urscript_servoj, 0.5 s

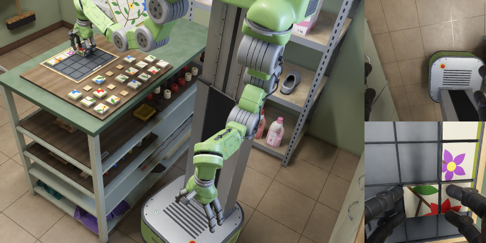R joints 91 26 25 53 142 118 129, 82 -765 44, 3 -14 -99, 19 -97 14, 51, tips 18 -34 146, 18 34 146, -18 33 146, -18 -34 146. L joints 14 -35 60 90 63 -151 139, 369 270 50, 0 0 -100, 0 -100 0, 126, tips 18 74 147, 18 -74 147, -18 -74 147, -18 74 147. Torso joints 749. Base. Camera 967 660 1034, -58 -48 -66, -69 72 8
servoj([1.5821, 0.4488, 0.4371, 0.9320, 2.4737, 2.0655, 2.2463]) # right
rq_move(151) # right
set_thumb([0.018, -0.034, 0.146]) # right
set_index([0.018, 0.034, 0.146]) # right
set_middle([-0.018, 0.033, 0.146]) # right
set_ring([-0.018, -0.034, 0.146]) # right
servoj([0.2525, -0.6171, 1.0452, 1.5629, 1.1002, -2.6433, 2.4179]) # left
rq_move(0) # left
set_thumb([0.018, 0.074, 0.147]) # left
set_index([0.018, -0.074, 0.147]) # left
set_middle([-0.018, -0.074, 0.147]) # left
set_ring([-0.018, 0.074, 0.147]) # left
set_torso([0.749])
set_base([0.000, 0.000, 0.0000])

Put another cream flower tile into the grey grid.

servoj([1.5775, 0.4732, 0.5164, 0.8409, 2.3158, 2.2855, 2.0959]) # right
set_thumb([0.018, -0.033, 0.146]) # right
set_index([0.018, 0.033, 0.146]) # right
set_ring([-0.018, -0.033, 0.146]) # right
set_base([0.000, 0.000, 0.0006])
